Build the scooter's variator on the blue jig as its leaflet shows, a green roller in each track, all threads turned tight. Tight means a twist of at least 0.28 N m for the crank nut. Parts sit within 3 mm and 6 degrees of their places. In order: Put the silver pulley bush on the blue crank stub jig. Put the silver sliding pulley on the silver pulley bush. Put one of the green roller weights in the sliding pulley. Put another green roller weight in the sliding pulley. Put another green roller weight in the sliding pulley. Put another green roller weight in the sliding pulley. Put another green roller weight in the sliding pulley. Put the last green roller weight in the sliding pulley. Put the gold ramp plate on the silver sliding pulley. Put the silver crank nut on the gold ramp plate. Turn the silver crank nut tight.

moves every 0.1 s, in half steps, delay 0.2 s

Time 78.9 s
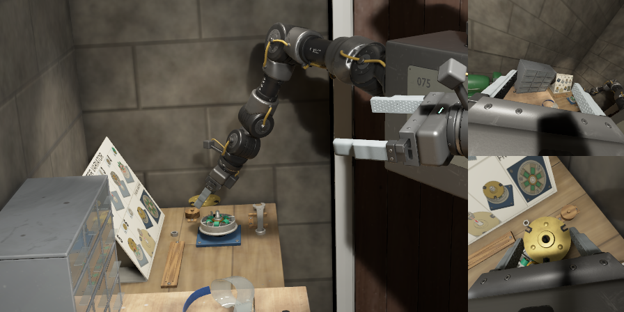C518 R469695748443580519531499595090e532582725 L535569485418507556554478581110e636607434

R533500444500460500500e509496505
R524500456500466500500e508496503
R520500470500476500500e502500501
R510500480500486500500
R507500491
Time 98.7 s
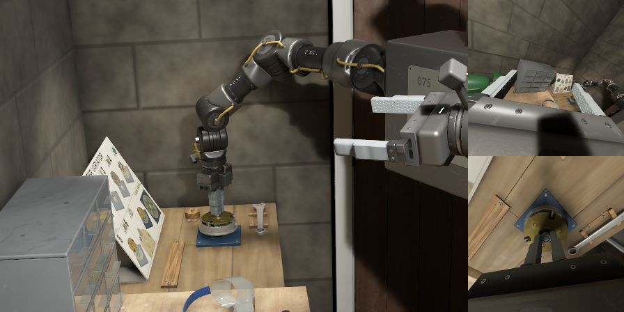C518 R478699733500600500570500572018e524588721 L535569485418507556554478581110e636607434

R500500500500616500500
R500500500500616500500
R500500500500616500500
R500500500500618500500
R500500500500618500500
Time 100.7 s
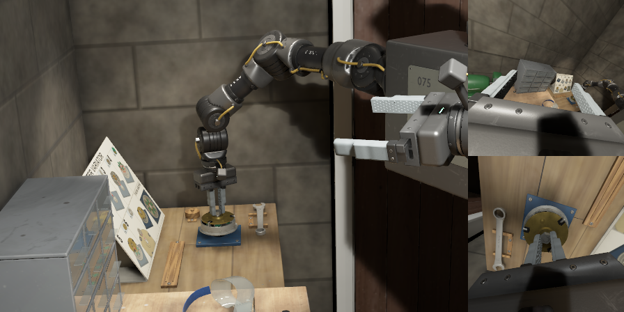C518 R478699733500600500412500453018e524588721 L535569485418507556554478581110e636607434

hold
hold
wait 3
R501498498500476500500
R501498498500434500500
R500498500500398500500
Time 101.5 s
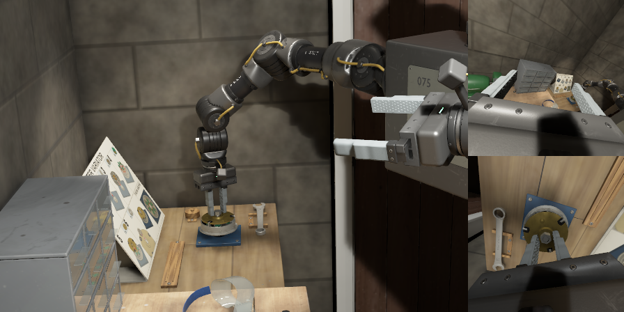C518 R478699733500600500412500453028e524588721 L535569485418507556554478581110e636607434

R500500500500386500500
R500500500500384500500
R500500500500384500500
R500500500500384500500
R500500500500386500500
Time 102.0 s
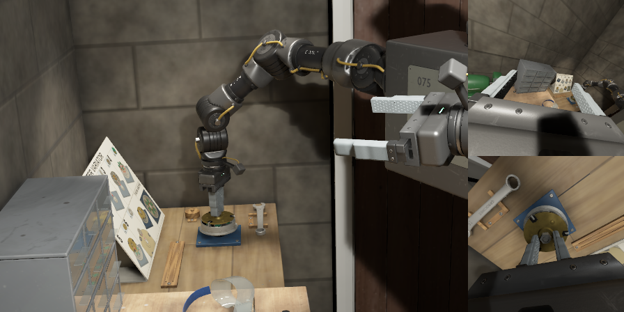C518 R478699733500600500481500402028e524588721 L535569485418507556554478581110e636607434

R500500500500384500500
R500500500500384500500
R500500500500384500500
R500500500500386500500
R500500500500384500500
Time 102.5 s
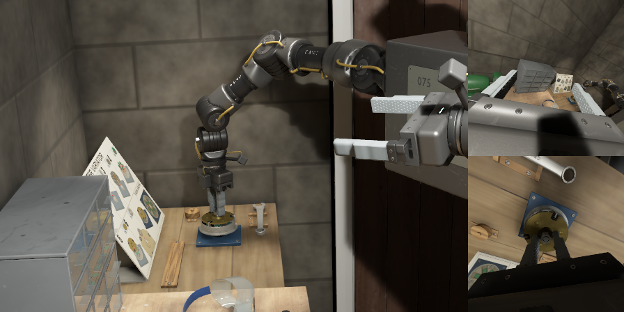C518 R478699733500600500565500424028e524588721 L535569485418507556554478581110e636607434

R500500500500386500500
R500498500500384500500
R500498500500384500500
R500500500500384500500
R501500498500386500500
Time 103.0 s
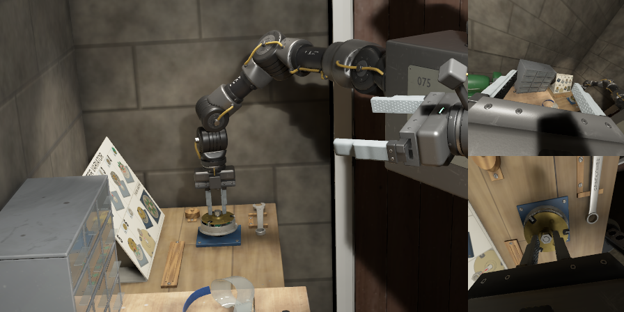C518 R478699733500600500597500524028e524588720 L535569485418507556554478581110e636607434

R501500498500384500500
R500500500499386502500
R500500500499384502500
R499498502500384500500
R502500501500384500500
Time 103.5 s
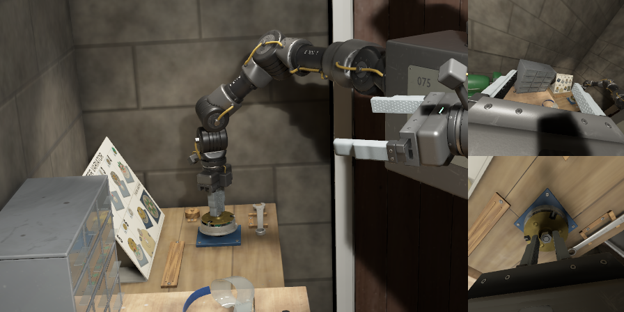C518 R478699733500600500533500594028e524587720 L535569485418507556554478581110e636607434

R500500500500384500500
R500500500500384500500
R500498500500384500500
R502500501500406500500
R500500500500446500500
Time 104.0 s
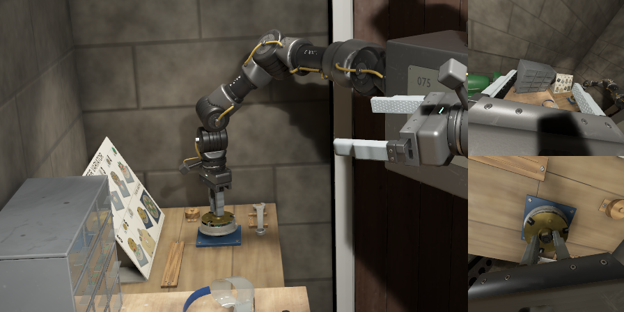C518 R478699733500600500438500579028e523587720 L535569485418507556554478581110e636607434

R500500500500480500500
hold
hold
R500500500500500500472
hold
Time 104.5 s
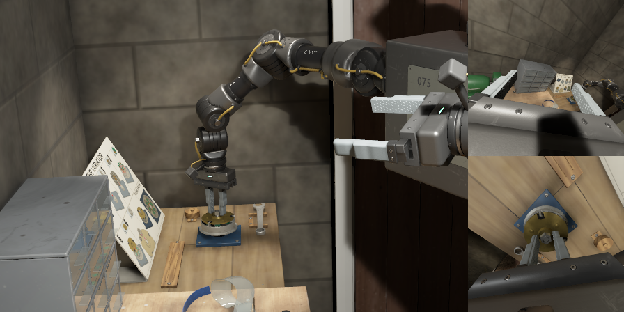C518 R478699733500600500415500553028e523587720 L535569485418507556554478581110e636607434

hold
hold
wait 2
R500500500500508500500
R500500500500544500500
R500500500500586500500
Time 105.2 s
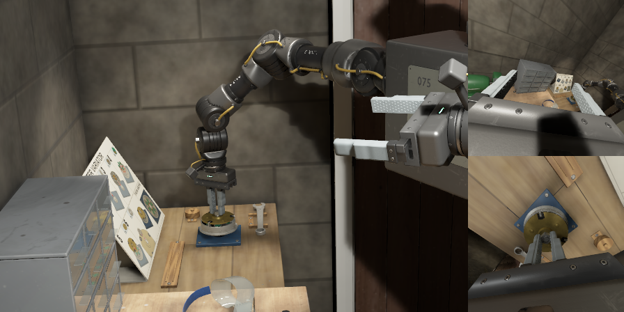C518 R478699733500600500415500552018e523587720 L535569485418507556554478581110e636607434

R500500500500610500500
R500500500500616500500
R500500500500614500500
R500500500500616500500
R500500500500616500500
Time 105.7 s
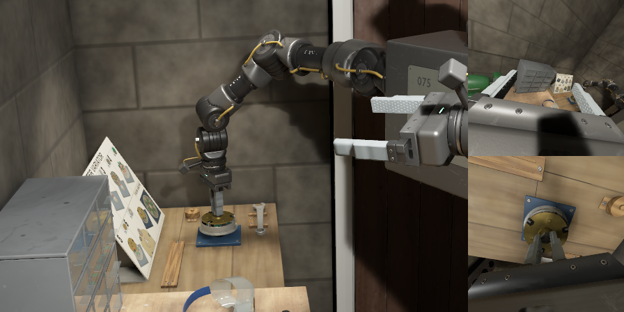C518 R478699733500600500477500597018e523588720 L535569485418507556554478581110e636607434

R500500500500616500500
R501500498500616500500
R501500498500616500500
R501500498500616500500
R501500498500616500500
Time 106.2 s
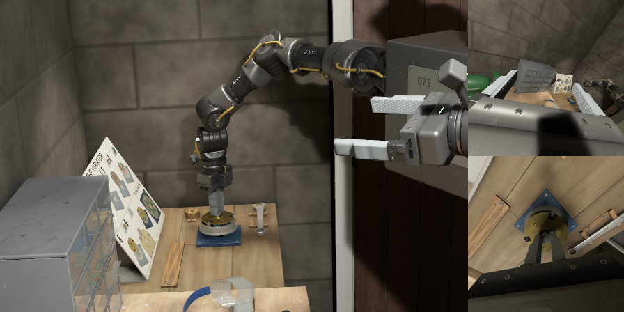C518 R478699733500600500562500579018e524588720 L535569485418507556554478581110e636607434

R501500498500616500500
R501500498500616500500
R501500498500616500500
R501500498500616500500
R500500500500616500500
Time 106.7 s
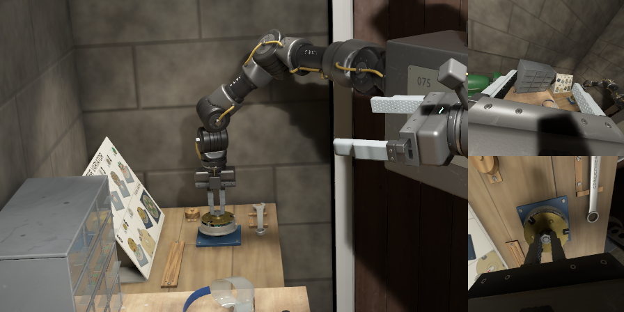C518 R478699733500600500598500480018e524587720 L535569485418507556554478581110e636607434

R500500500500616500500
R500500500500616500500
R500500500500616500500
R500500500500616500500
R500500500500618500500
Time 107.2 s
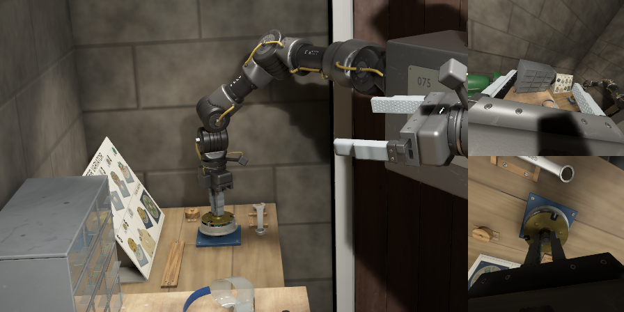C518 R478699733500600500536500407018e524588720 L535569485418507556554478581110e636607434

R500500500500618500500
R500500500500616500500
R500500500500616500500
R500500500500608500500
R500500500500572500500
